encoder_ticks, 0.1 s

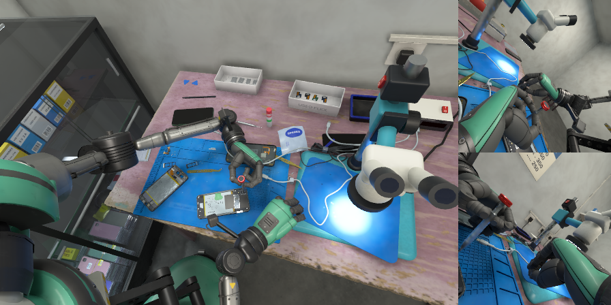R joints 28 13 -64 97 -42 -54 68, 514 85 49, 61 10 -79, 76 24 61, 0, tips 14 39 124, 22 48 125, 4 50 125, -12 51 122, -28 53 109. L joints 37 38 -34 58 129 -93 -21, 430 183 82, -71 -69 -16, -70 71 2, 0, tips 19 -37 106, 19 -54 107, 6 -46 62, -10 -43 56, -22 -42 51. Torso joints 246. Camera 362 -77 694, 13 52 -84, 88 -45 -15
2372,2200,1325,3154,1572,1437,2820,0,14,39,124,22,48,125,4,50,125,-12,51,122,-28,53,109,2465,2480,1661,2710,3517,990,1814,0,19,-37,106,19,-54,107,6,-46,62,-10,-43,56,-22,-42,51,246

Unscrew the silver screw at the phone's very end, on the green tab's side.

2373,2200,1326,3153,1573,1437,2819,0,15,42,123,22,51,125,4,50,125,-12,51,122,-28,53,109,2388,2515,1703,2794,3541,1086,1832,1,19,-52,97,22,-39,97,6,-45,63,-11,-43,56,-22,-42,51,246
